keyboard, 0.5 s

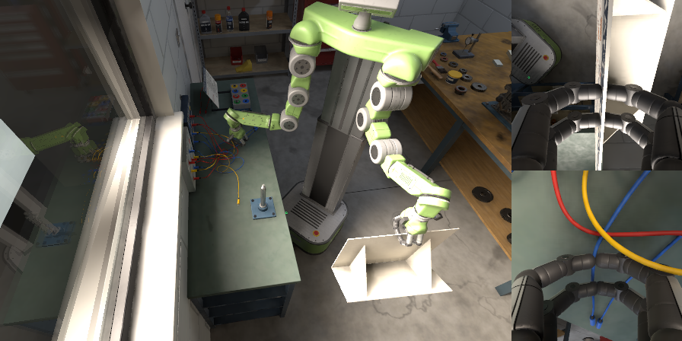R -105 1227 1212, 11 98 18, -85 0 53, 0, tips 18 -8 131, 18 6 131, -18 5 132, -18 -6 132. L 543 969 465, 0 100 -1, 10 -1 -100, 0, tips 18 13 129, 18 -2 128, -18 -2 129, -18 13 129. Base. Camera 1250, -1 78 63, 100 1 0

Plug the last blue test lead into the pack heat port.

R> d50 f1 s73 k3 q20 j1 thumb 0 4 -2 index 0 -5 -4 middle 0 -5 -4 ring 0 5 -4 L> d1
